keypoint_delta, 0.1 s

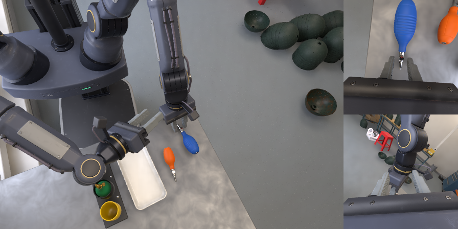R -26 604 267, 63 21 74, 69 -60 -41, 50. L 68 762 296, 15 96 -26, -87 0 -50, 28. Camera 780, 5 91 41, 100 -5 0

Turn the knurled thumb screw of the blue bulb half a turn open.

R500500500 L499485502
